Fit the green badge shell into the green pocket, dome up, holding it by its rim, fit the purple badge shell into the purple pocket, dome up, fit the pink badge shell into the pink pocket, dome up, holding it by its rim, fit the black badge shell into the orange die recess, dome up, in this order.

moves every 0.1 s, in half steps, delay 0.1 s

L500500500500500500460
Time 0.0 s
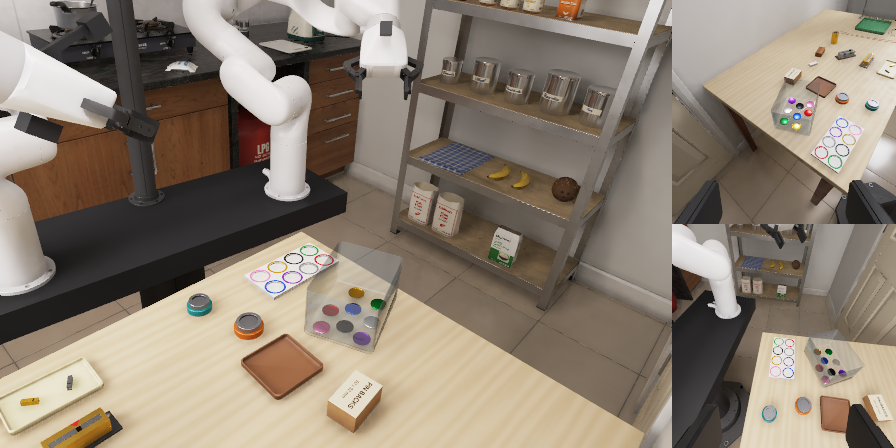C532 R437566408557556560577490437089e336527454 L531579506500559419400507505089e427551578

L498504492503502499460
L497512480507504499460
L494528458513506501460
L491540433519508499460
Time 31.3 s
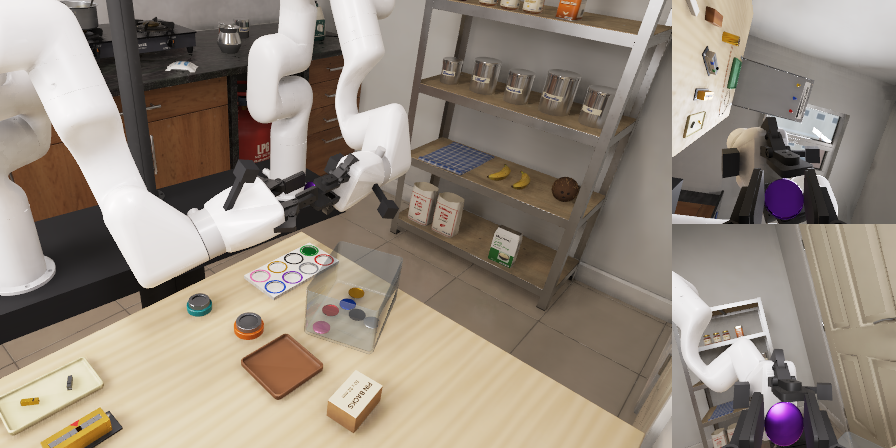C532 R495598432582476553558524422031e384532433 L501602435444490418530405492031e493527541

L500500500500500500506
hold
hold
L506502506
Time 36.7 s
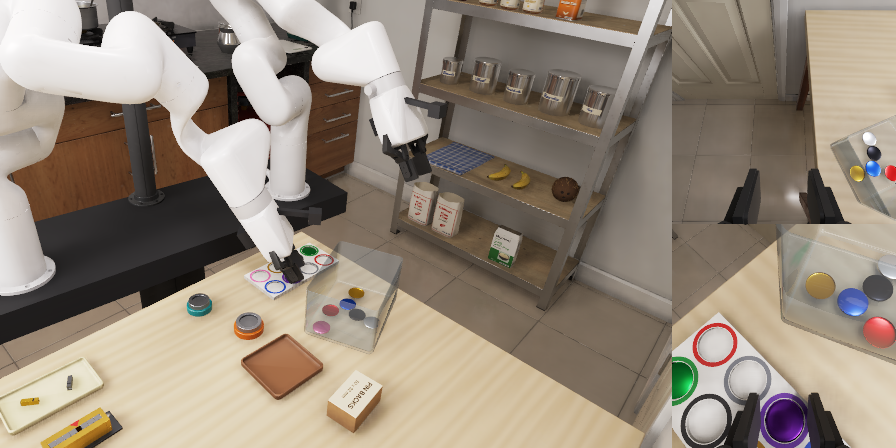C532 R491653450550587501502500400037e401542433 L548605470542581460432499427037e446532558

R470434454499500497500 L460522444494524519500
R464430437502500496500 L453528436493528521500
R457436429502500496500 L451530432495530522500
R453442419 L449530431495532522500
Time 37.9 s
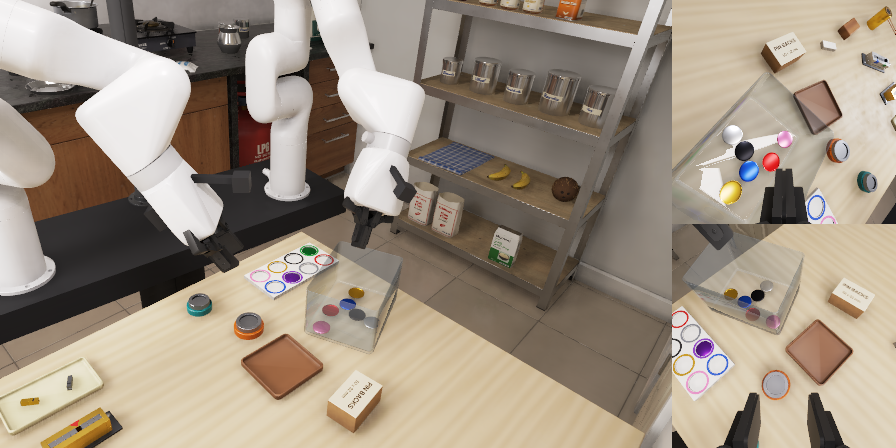C532 R466616406557582501502500400037e357539401 L519623429473579445413456479000e487526541

R463462434e457548454 L457526440493526521500
R474472456501500498500e473538467 L468518458494518515500
R484484471e485528478 L480510473497510510500
R492492489e495514488 L493502487e520510493
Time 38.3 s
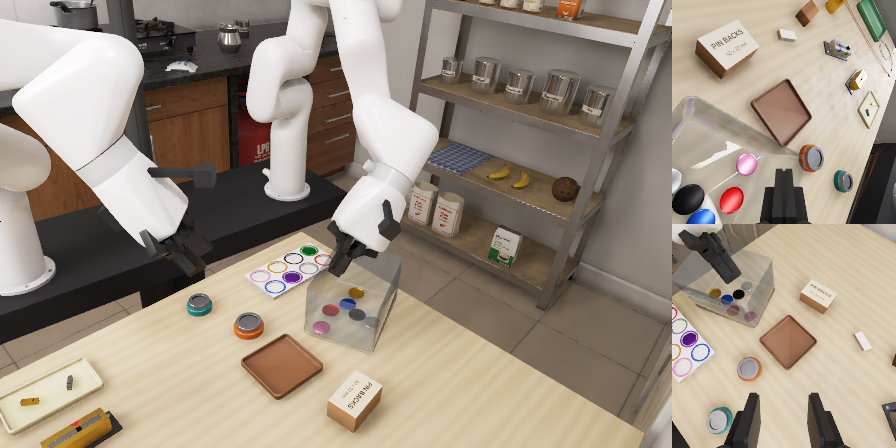C532 R458608393559581501502500400037e347550391 L510628417453571449418443496000e499532530

R498498495 L497502496499502502500
hold
hold
R500500500 L503516499
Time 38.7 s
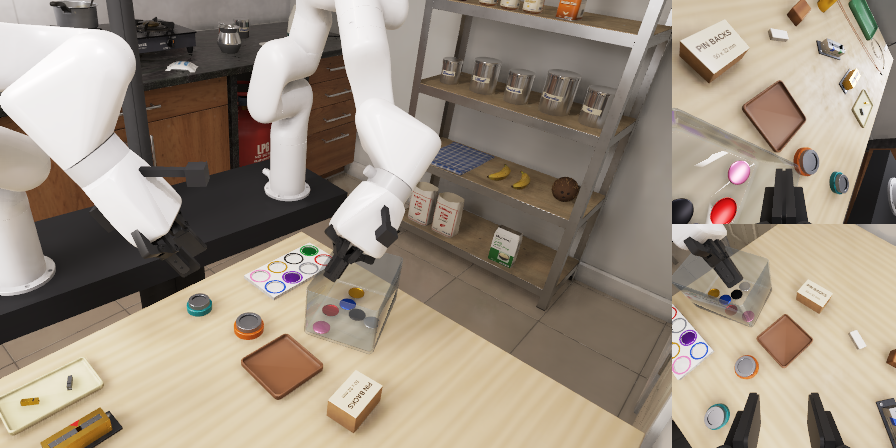C532 R457607391559581502502500400037e346552389 L509629415450570449419441499000e502533529

L501534498
L498564499
L497582496
L497588496
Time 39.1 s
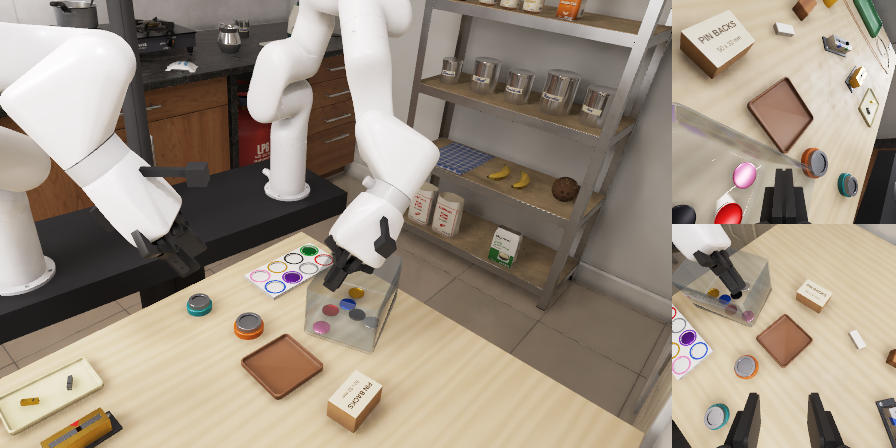C532 R457607391559581502502500400037e347552389 L509635415450570449419441499000e505535526

L497576496
L499554497
L500536500
L503516499
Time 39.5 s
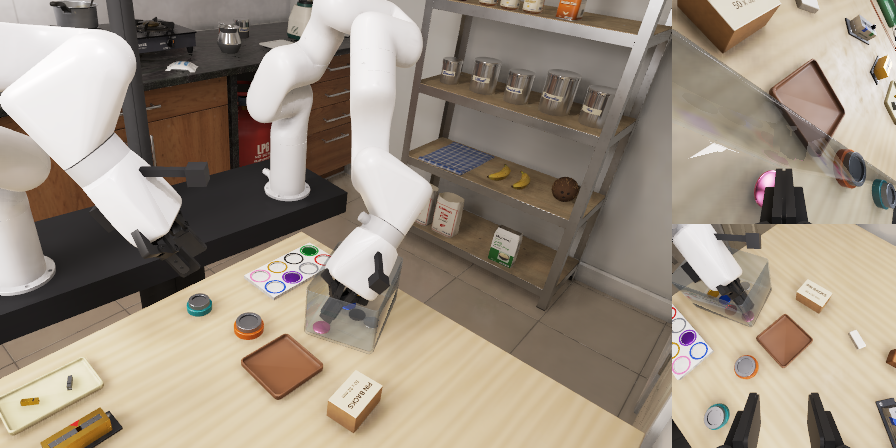C532 R457607391559581501502500400037e347552389 L508652415449570449419441499000e512543519

L500512500
L498510499
L500508500
L502508501502500496500
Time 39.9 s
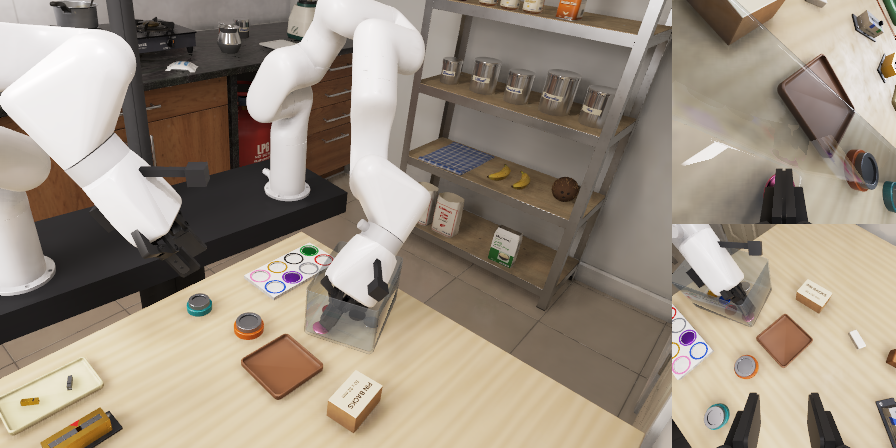C532 R457607391559581501502500400037e347552389 L509655414450570449419441499000e513544518

L505506503502498492500
L513506505504494484500
L520506504508492477500
L524506506511492472500
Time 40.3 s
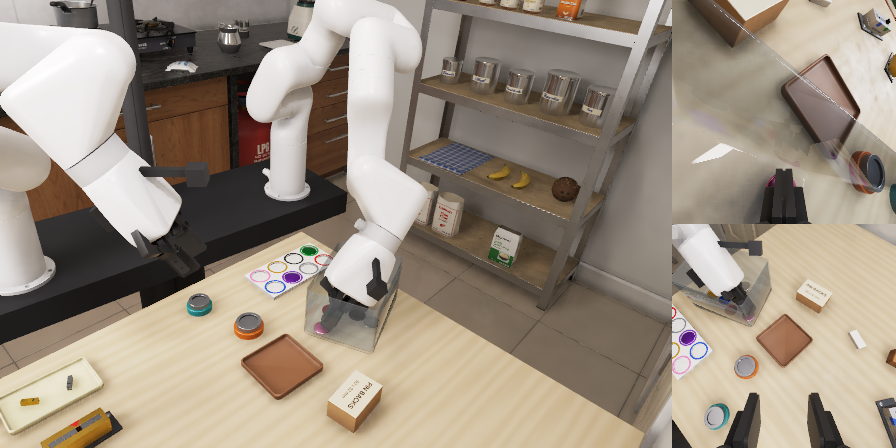C532 R457607391559581502502500400037e347552389 L509655414455573449416446497000e511543518

L528506506511490467500
L530506507511490467500
L527508505511490467500
L527508505510490469500
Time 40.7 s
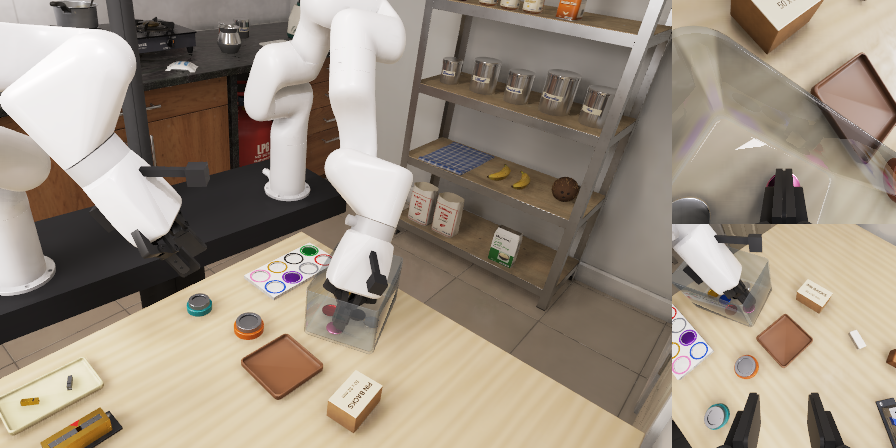C532 R457607391559581502502500400037e347552389 L514655415475585453407466488000e503540517

L520508504508492473500
L518508505506494481500
L511506504504496489500
L505498503501498494500
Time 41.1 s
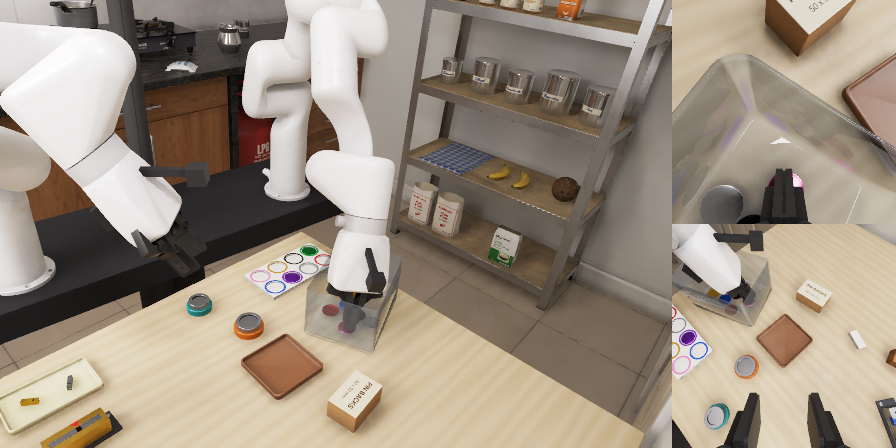C532 R457607391559581502502500400037e347552389 L519654415494590457403485482000e495538515

L501490503502498496500
L498488499504496497500
L498492495506492494537
L499502497510488490500
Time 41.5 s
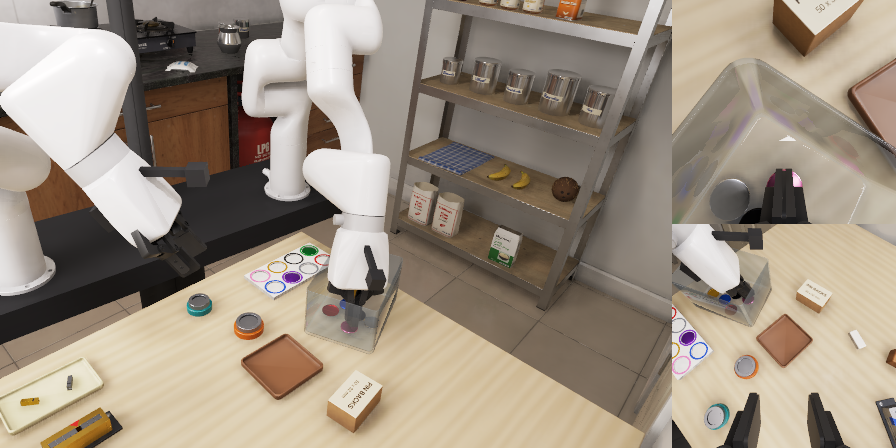C532 R457607391559581502502500400037e347552389 L519653415498591458403488479000e492538515

L497502496512484486500
L498496495508486489500
L500498496507490492500
L503500499505494496500
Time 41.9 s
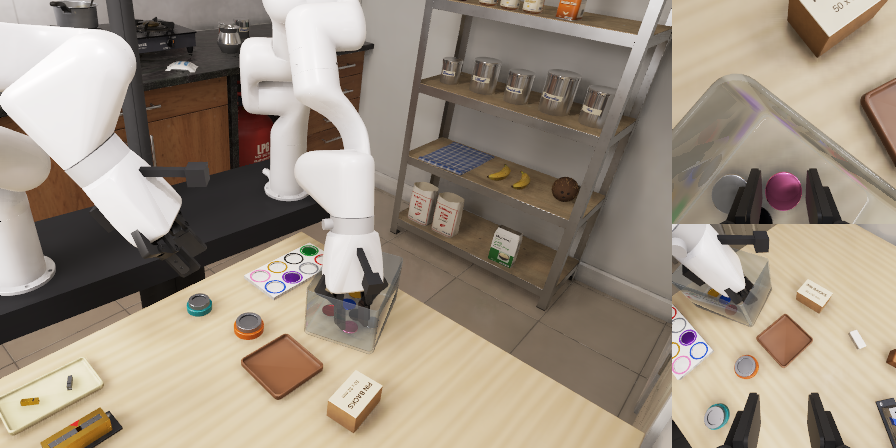C532 R457607391559581502502500400037e347552389 L519653415508593465405497469037e484538512

L498500499504498497500
hold
hold
hold
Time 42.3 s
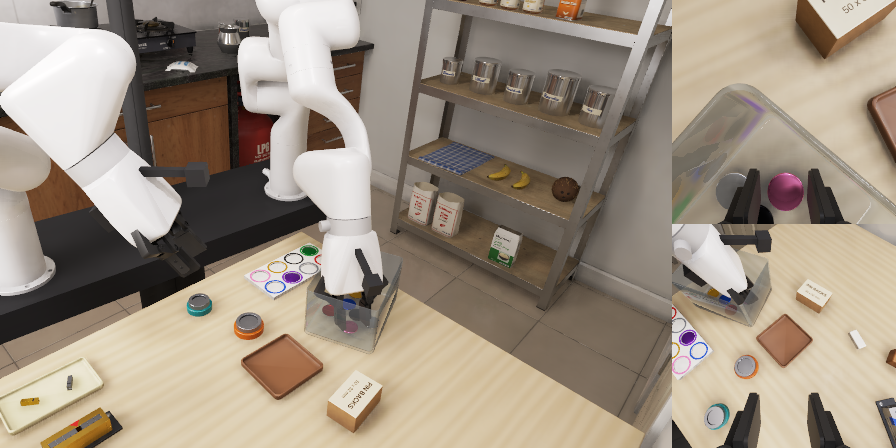C532 R457607391559581502502500400037e347552389 L520653415511594468406500466037e482539511

hold
L499506497
L499512497
L499514497
L501508498
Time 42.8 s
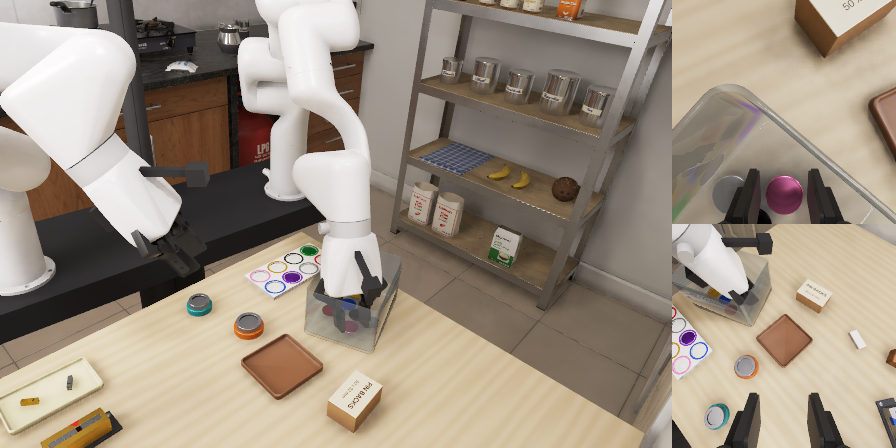C532 R457607391559581502502500400037e347552389 L519654414511594468406500467037e482539510

hold
L500504500
L500504500500500500495
hold
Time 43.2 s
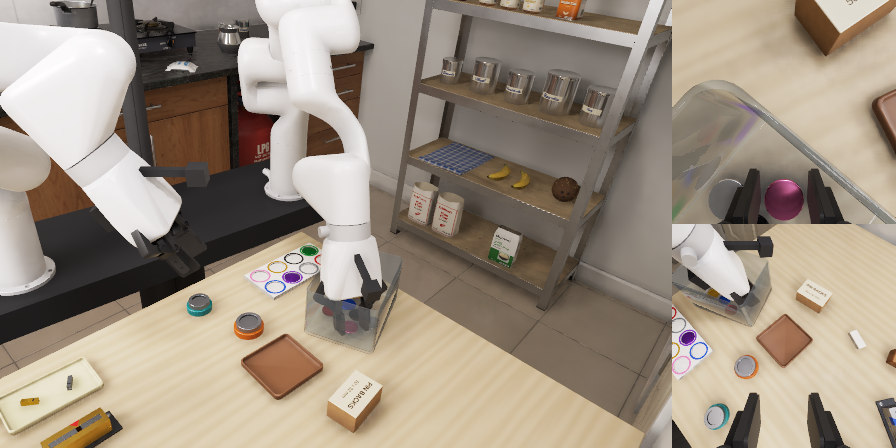C532 R457607391559581502502500400037e347552389 L519655414511594468406500467037e482540510

hold
hold
L499504502500498500495
L499506502
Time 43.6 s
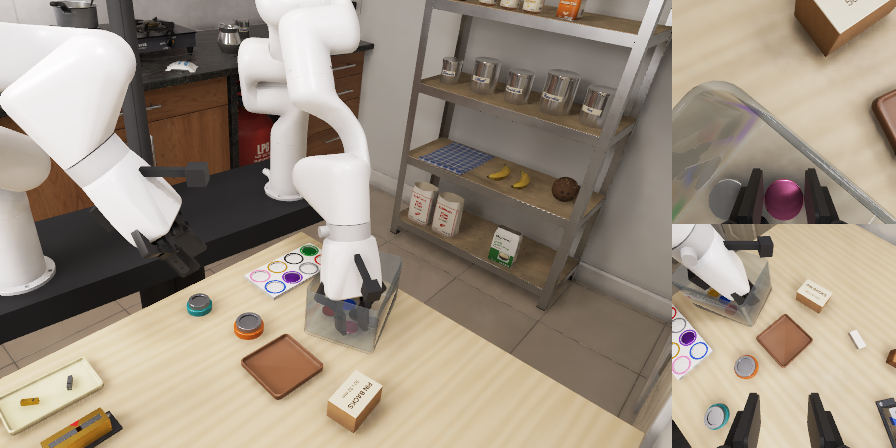C532 R457607391559581502502500400037e347552389 L519655414511594468406500467032e482540510

L499508502500500500500
L499506502
L499504502
L499502502500500500508
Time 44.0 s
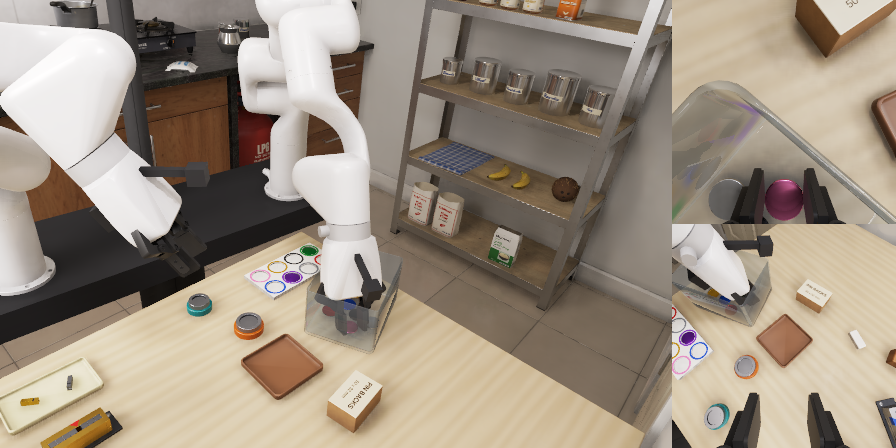C532 R457607391559581502502500400037e347552389 L519655414511594468406500466031e482540510

L499500502
L499498502
L500492500
L501484498
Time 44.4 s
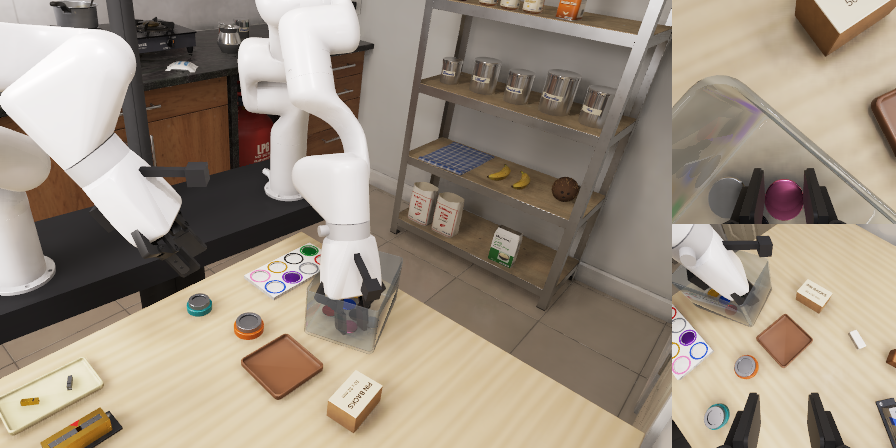C532 R457607391559581502502500400037e347552389 L519655414511594468406500466031e482540510

L501480498
L500486500
hold
hold
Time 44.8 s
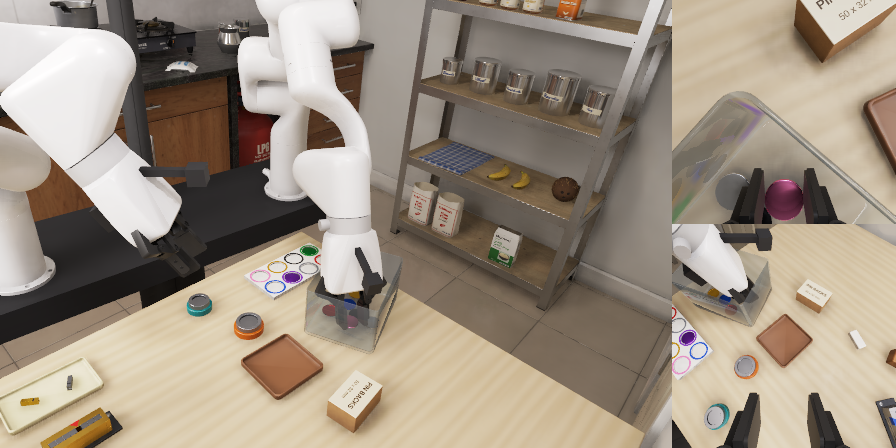C532 R457607391559581502502500400037e347552389 L519652414511594467406500466031e482538512

hold
L500484500
L500464500
L501434498
L499422502
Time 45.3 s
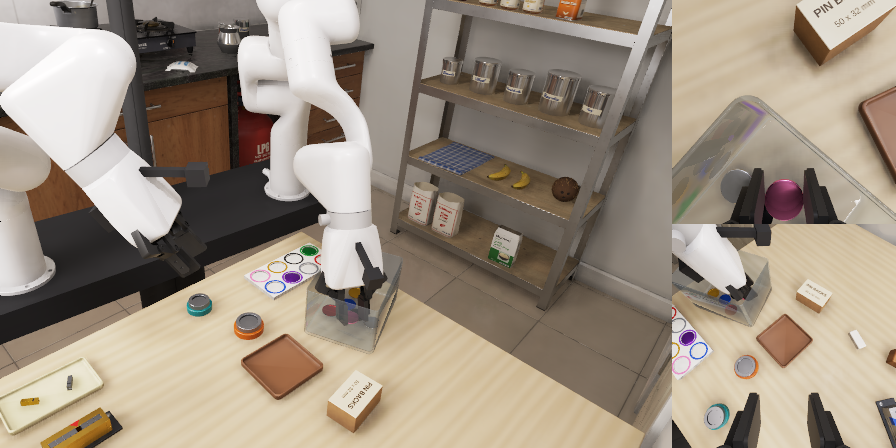C532 R457607391559581502502500400037e347552389 L519648414512594467406500466031e481537514

L494422503
L484438512
L459452530
L436458547500498500500
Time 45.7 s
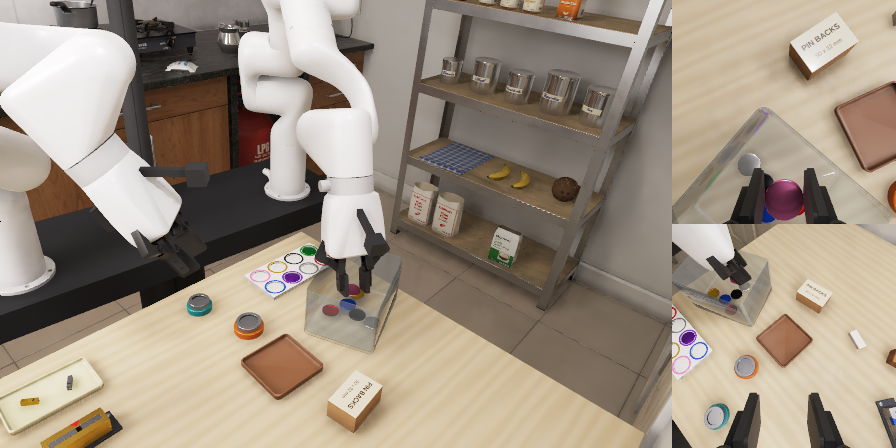C532 R457607391559581502502500400037e347552389 L518633415511594467406500466031e480532523

L418474558
L414486565503498499500
L412492566
L410500565
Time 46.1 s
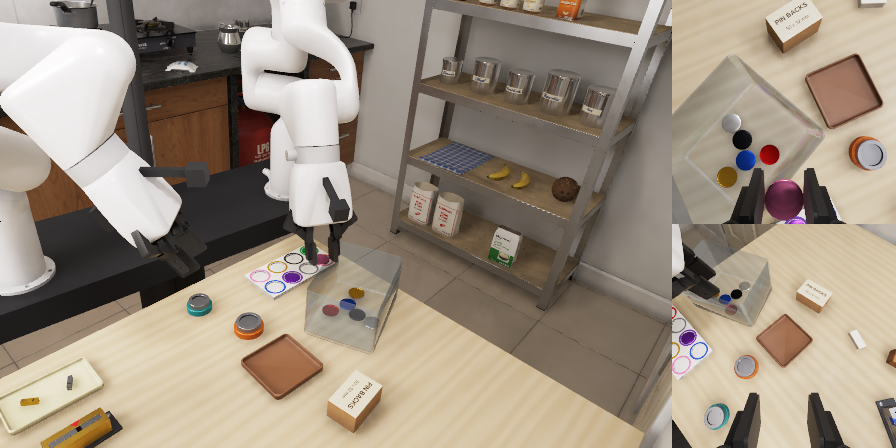C532 R457607391559581502502500400037e347552389 L502626427512594467406500465031e480526540

L412516566
L419536561
L431562551502498501500
L447580539
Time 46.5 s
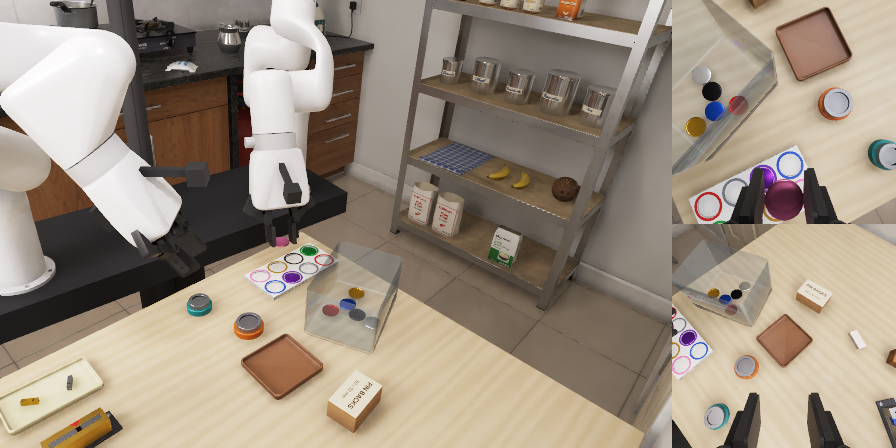C532 R457607391559581502502500400037e347552389 L483629441513594468406500465031e482525551

L466588525
L481582514
L493558505
L498536504
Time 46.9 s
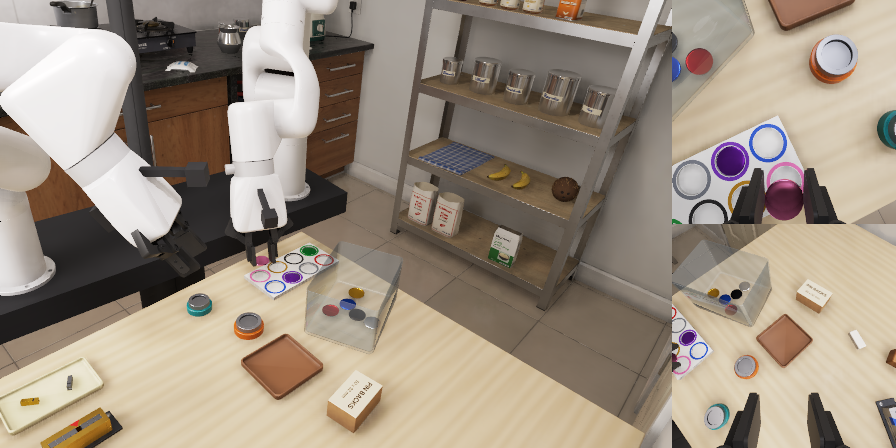C532 R457607391559581502502500400037e347552389 L475647446513594469407501464031e479525542

L501516498
hold
L500502500
hold
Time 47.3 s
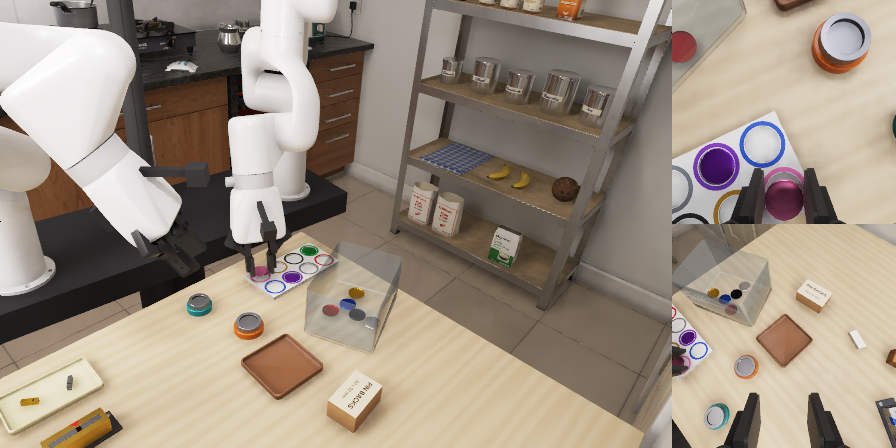C532 R457607391559581501502500400037e347552389 L475652447512594468407500464031e478526538

hold
L501504498
L501510498
L501512498
L500510500
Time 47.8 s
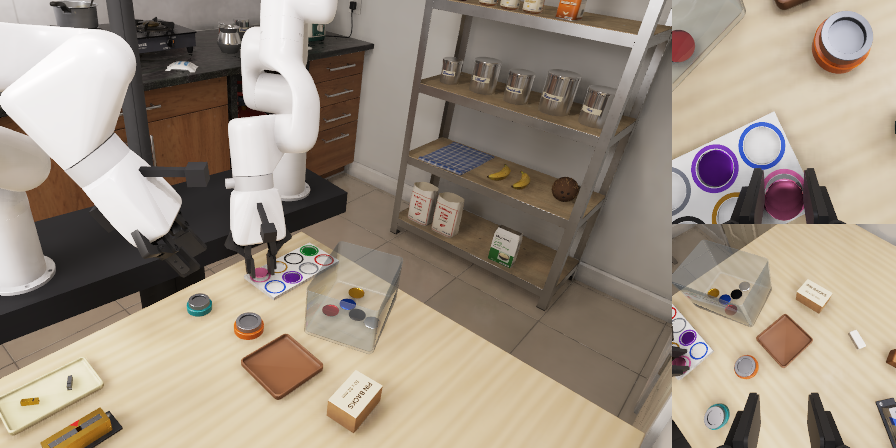C532 R457607391559581502502500400037e347552389 L475653447512594469407500464031e477527537

L500506500
L500504500498500499510
L500502500500500500507
L500500500500500500500
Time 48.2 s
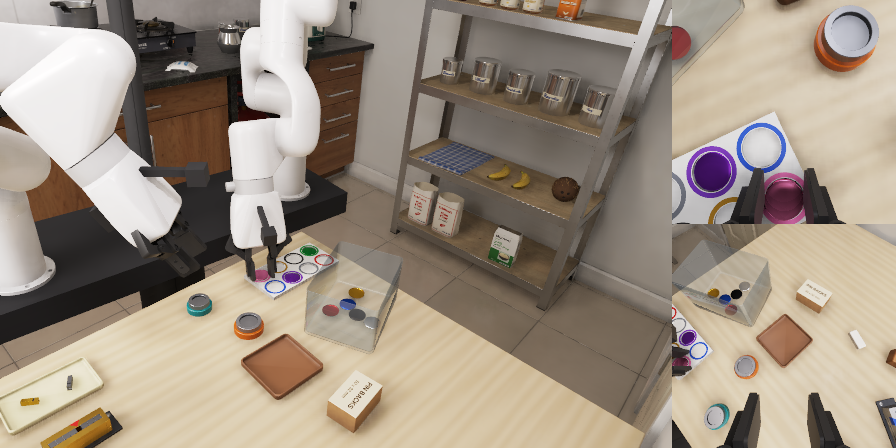C532 R457607391559581502502500400037e347552389 L475654446513594468407500464031e477527535

L500500500
hold
hold
L500486500
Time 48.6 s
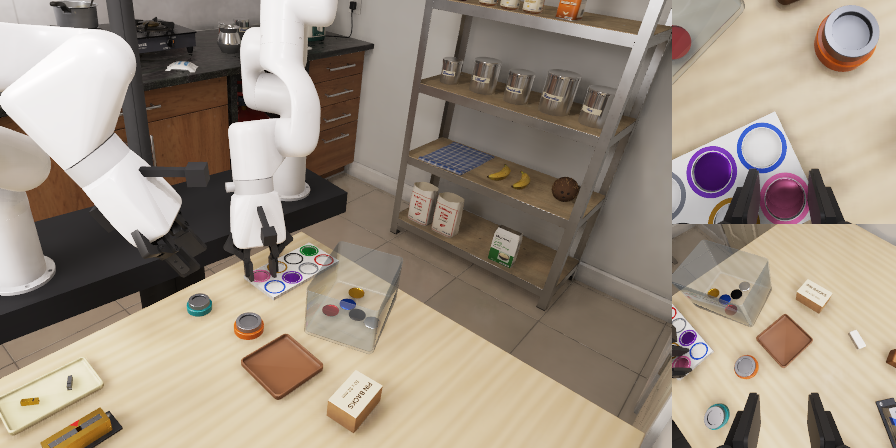C532 R457607391559581502502500400037e347552389 L475654447513594468407500464038e477527535

L501468498
L510438494500498500500
L520420493
L537410482500496500500
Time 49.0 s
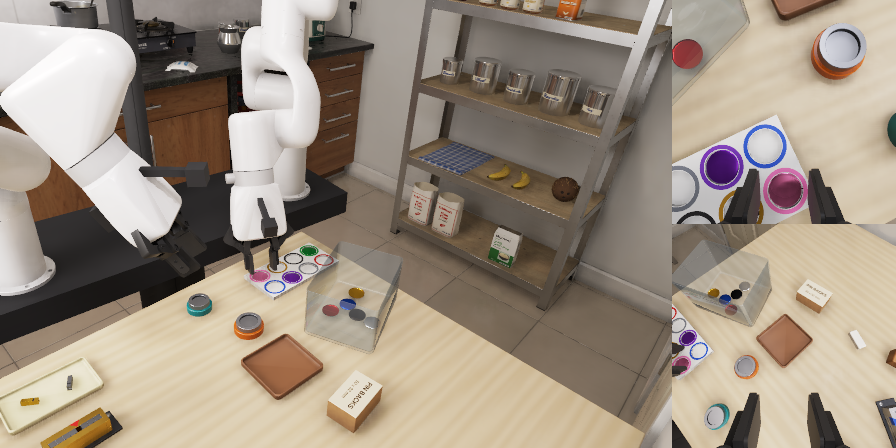C532 R457607391559581502502500400037e347552389 L476648446513594468407500463038e479526541

L553422474
L573440462500496500500
L585462458
L594482453500496500500
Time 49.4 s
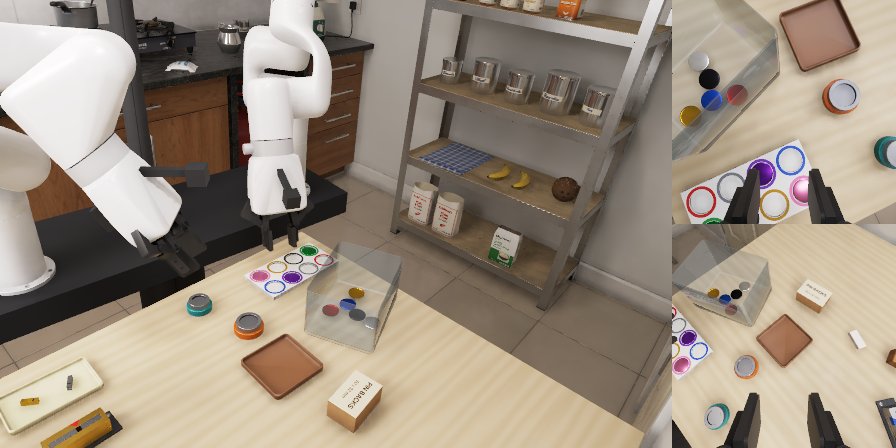C532 R457607391559581502502500400037e347552389 L486631441513594468408500462038e482525550

L596492454500496500500
L593502455
L597502453500498500500
L584504459500498500500
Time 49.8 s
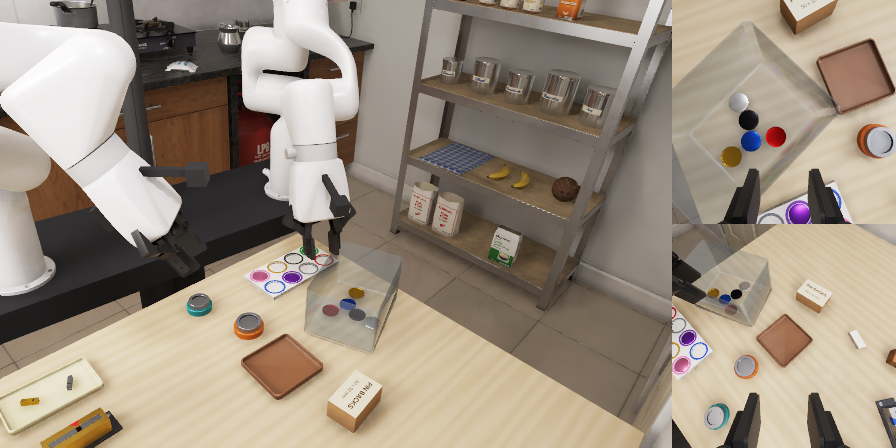C532 R457607391559581501502500400037e347552389 L507629431514594469409500460038e481526541

L567502466e495514451
L547502476498498499500
L529502484
L515500493
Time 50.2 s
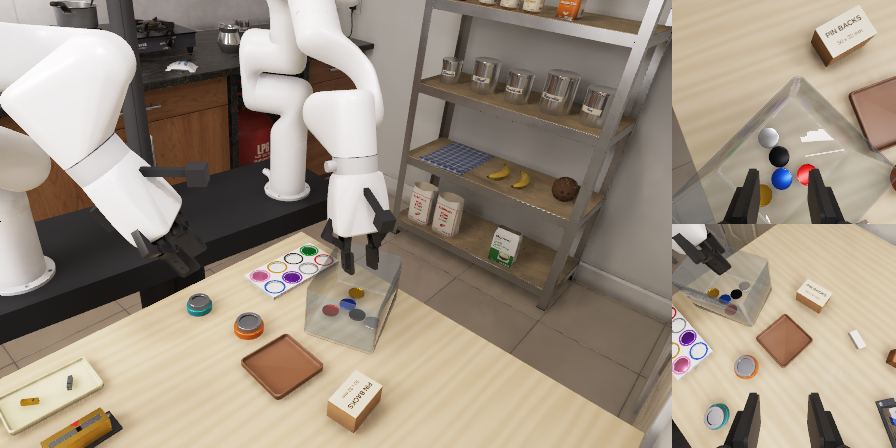C532 R457607391559581501502500400037e347552389 L522629424513594469409499459038e481529530

hold
hold
hold
L499514502
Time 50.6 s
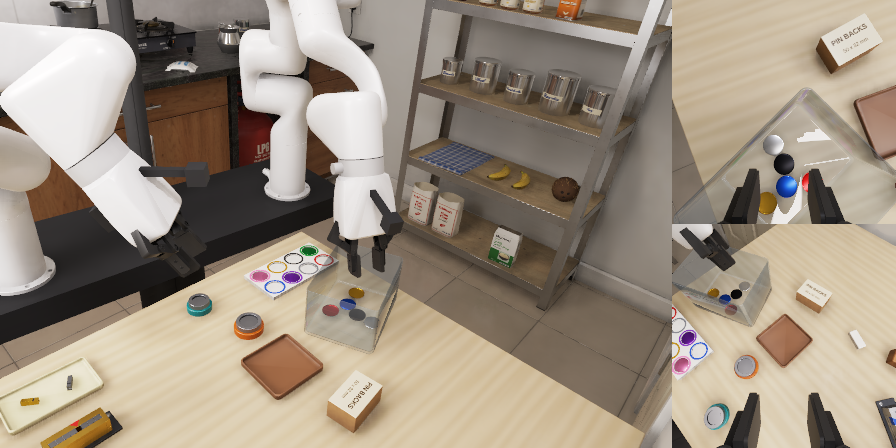C532 R457607391559581502502500400037e347552389 L524629423514594469409500458038e481529529

L500532500
L499562502
L498578499
L499584502
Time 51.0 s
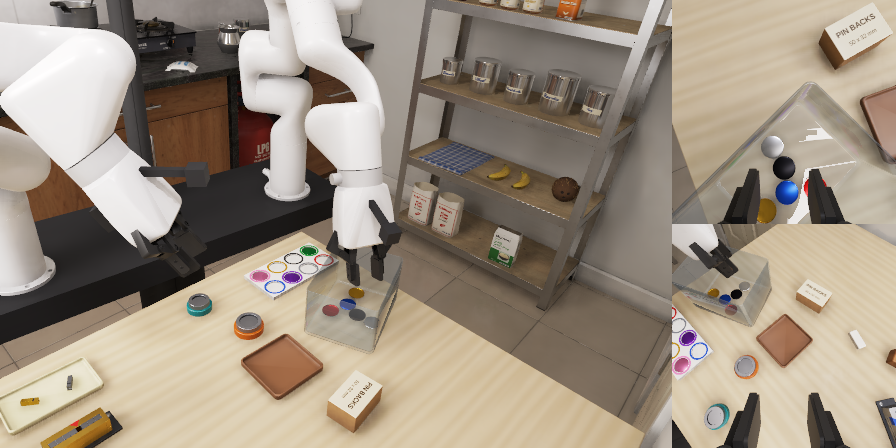C532 R457607391559581502502500400037e347552389 L524636423514594469409500458038e481531525

L499574502
L500550500
L498530499
L500512500
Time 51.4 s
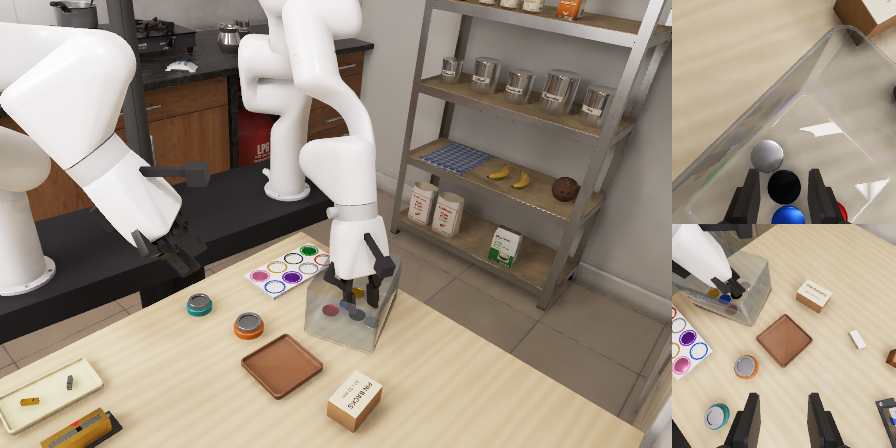C532 R457607391559581501502500400037e347552389 L523651423514594469409500458038e482535516

L502506501
L500504500501500498500
hold
hold
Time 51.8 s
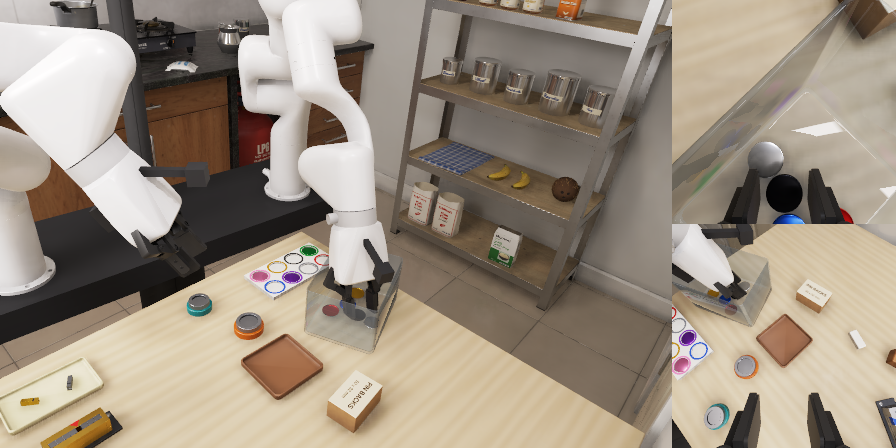C532 R457607391559581502502500400037e347552389 L523653423514594469409500458038e482536515

hold
L500506500
L500510500
L501512503
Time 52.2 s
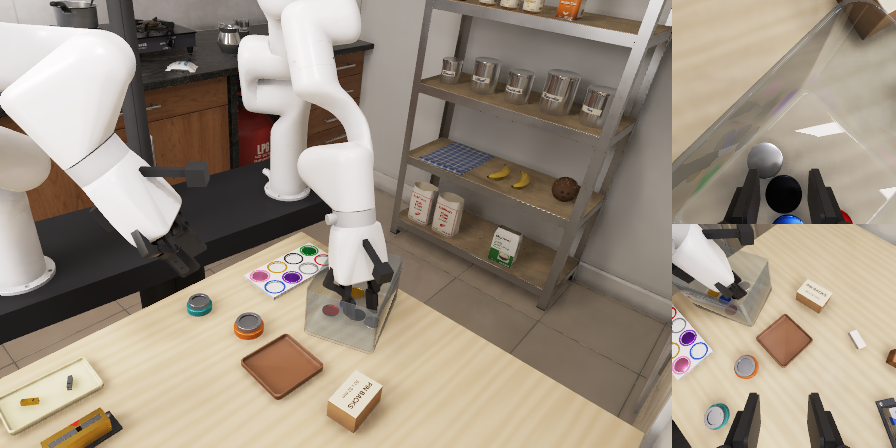C532 R457607391559581502502500400037e347552389 L523653423515594469409501458038e481536515

L502506501
L500506500
L500506500
hold
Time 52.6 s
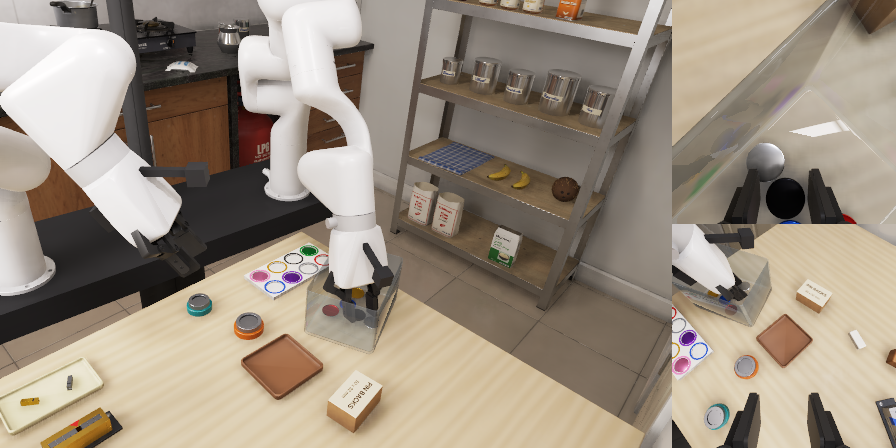C532 R457607391559581502502500400037e347552389 L524655423515594469409501458038e482537514

hold
hold
L499504502500500500495
hold
hold
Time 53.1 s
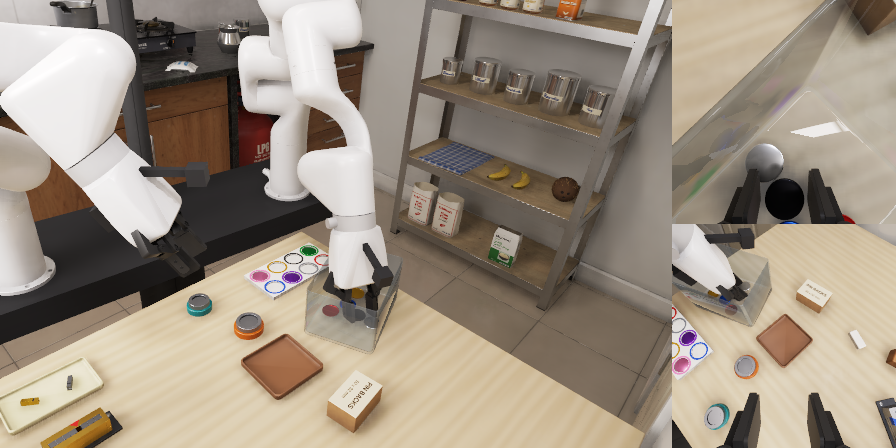C532 R457607391559581502502500400037e347552389 L523655423514594469409500458034e482537514

hold
L502504501502500501494
L502506501
hold
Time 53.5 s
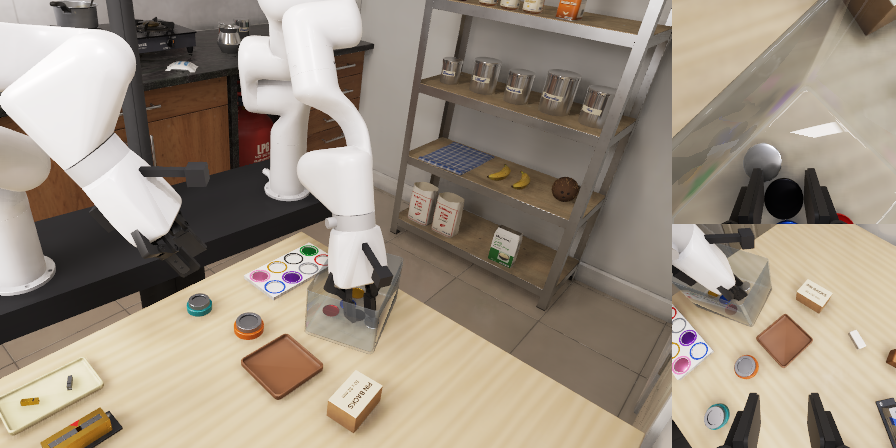C532 R457607391559581502502500400037e347552389 L523655423514594469409500458031e482537514

L501506503
L501502503
L501500503500500500507
hold
L500496500
